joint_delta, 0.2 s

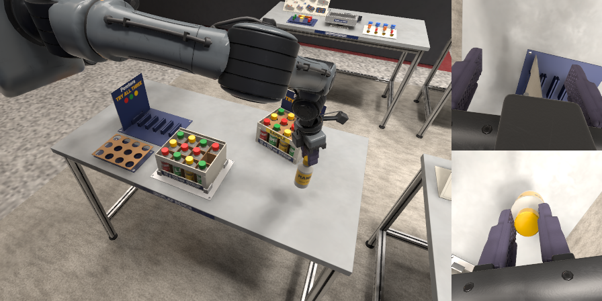R joints 91 78 -118 88 -54 -9 -47, 448 -589 254, 20 -14 -97, -56 -83 1, 27. L joints 33 2 28 79 -37 -109 28, 576 392 284, 7 0 -100, 32 -95 2, 94. Torso joints 651. Base. Camera -164 -766 826, 56 46 -68, 64 -77 1

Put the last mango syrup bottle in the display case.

R500521514597488466488473 L500500499500500500500500 B500500500
